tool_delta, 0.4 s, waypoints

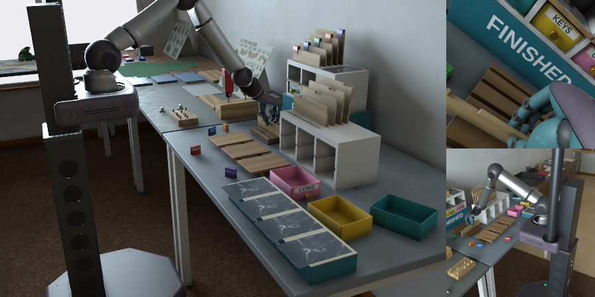R 172 564 1727, 7 100 3, 93 -7 36, 4, tips 15 34 124, 24 54 125, 6 53 125, -10 40 66, -21 39 59. Base. Camera 630, -1 36 93, 100 3 0

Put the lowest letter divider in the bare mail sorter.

R500501490500500500496t502519493i498490497m500494496r500500497l501500497 B500499500
